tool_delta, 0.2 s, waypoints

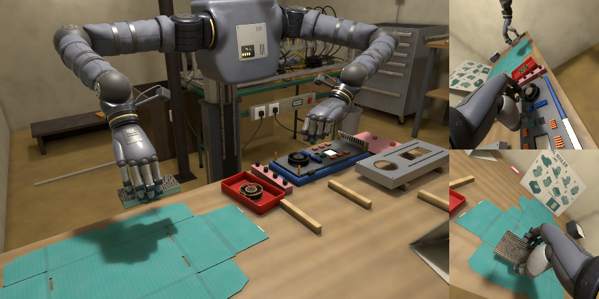R -175 360 591, 0 100 0, 50 0 -87, 52, tips 15 12 125, 21 79 125, 4 79 125, -12 79 121, -28 75 109. L 233 390 849, -17 98 -13, 78 21 59, 3, tips 18 -34 106, 19 -58 108, 6 -45 64, -10 -42 58, -22 -41 52. Base. Camera 468, -2 43 90, 100 4 0

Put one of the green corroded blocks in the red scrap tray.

R499501500500499499486t501539490i500478495m500488497r500494499l500500500 L488447507499495479497t500496498i500503498m500500500r500500500l500500500
